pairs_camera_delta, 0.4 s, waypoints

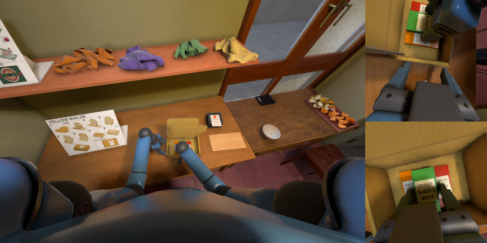R -1 199 924, 1 21 98, 100 0 -1, 69. L -134 188 883, 38 52 77, 0 83 -56, 80. Base. Head 0 56. Camera 913, 0 -56 -83

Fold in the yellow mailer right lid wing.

R: position x=+3 y=-28 z=-51 rotation rx=+0.0 ry=-1.2 rz=-0.9 grip=-10 | L: position x=-3 y=-11 z=-17 grip=-40 | base forward=+0 left=+0 turn_left=+0.0 | head pan=+0.1 tilt=+0.0
